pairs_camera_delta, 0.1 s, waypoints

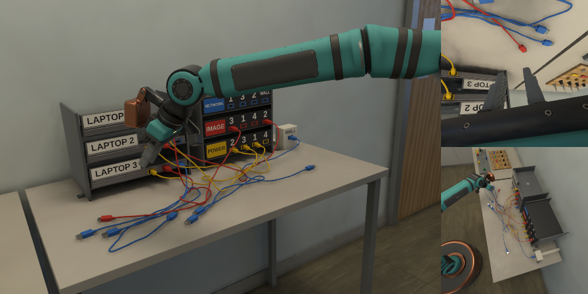R -181 31 936, -50 76 42, -32 29 -90, 28. Camera 471, -5 -95 -30

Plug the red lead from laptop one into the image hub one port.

position x=-33 y=+16 z=+23 rotation rx=+0.8 ry=-16.8 rz=+3.1
